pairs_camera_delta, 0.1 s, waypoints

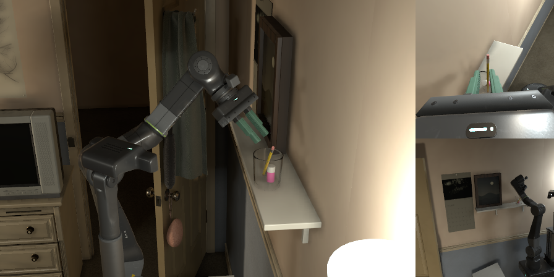R 131 -9 1317, 64 77 -2, -71 58 -41, 20. Camera 2156, 0 -91 -41

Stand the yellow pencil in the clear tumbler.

position x=-32 y=-51 z=+15 rotation rx=-0.2 ry=+0.1 rz=-0.2 grip=+40
